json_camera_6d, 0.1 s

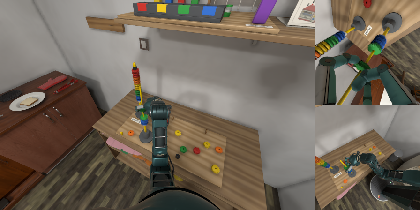R -73 35 691, -47 26 84, -40 78 -47, 48, tips 0 -31 142, -19 -11 99, -38 22 154. Base. Head 23 45. Camera 831, 0 -71 -70
{"arm": {"position": [-0.073, 0.035, 0.691], "rotation": [0.785, 0.561, 0.262, -0.404, 0.785, -0.470], "gripper": 0.048, "thumb": [0.000, -0.031, 0.142], "index": [-0.019, -0.011, 0.099], "middle": [-0.038, 0.022, 0.154]}, "base": [0.000, 0.000, 0.000], "head": [0.408, 0.780]}

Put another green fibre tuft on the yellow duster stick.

{"arm": {"position": [-0.074, 0.063, 0.717], "rotation": [0.753, 0.627, 0.200, -0.503, 0.744, -0.439], "gripper": 0.033, "thumb": [0.000, -0.029, 0.142], "index": [-0.018, -0.011, 0.099], "middle": [-0.032, 0.019, 0.153]}, "base": [0.000, 0.000, 0.000], "head": [0.408, 0.780]}
